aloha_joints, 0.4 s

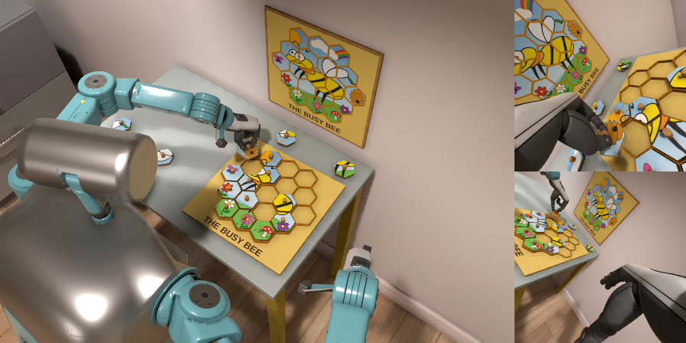R joints 76 119 -54 135 103 -50 7, 379 -403 192, 0 0 -100, 97 26 0, 96, tips 15 -12 123, 21 106 124, 4 106 125. L joints 101 30 -92 98 57 -62 53, 610 68 82, 0 1 -100, -92 38 1, 1, tips 15 -34 125, 17 -56 126, 7 -44 63. Torso joints 169. Base. Camera -13 -525 1104, 44 40 -80, 62 -78 -5
[1.768, 0.527, -1.601, 1.707, 1.003, -1.090, 0.926, 0.01, 0.015, -0.034, 0.125, 0.017, -0.056, 0.126, 0.007, -0.044, 0.063, 1.330, 2.080, -0.940, 2.362, 1.795, -0.881, 0.119, 1.00, 0.015, -0.012, 0.123, 0.021, 0.106, 0.124, 0.004, 0.106, 0.125, 0.169, 0.000, 0.000, 0.000]

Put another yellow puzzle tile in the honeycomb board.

[1.766, 0.259, -1.603, 1.578, 1.083, -1.013, 0.742, 0.00, 0.017, -0.045, 0.122, 0.018, -0.045, 0.122, 0.007, -0.045, 0.063, 1.331, 2.080, -0.939, 2.361, 1.796, -0.881, 0.118, 1.00, 0.015, -0.012, 0.123, 0.021, 0.106, 0.124, 0.004, 0.106, 0.125, 0.168, 0.000, 0.000, 0.000]
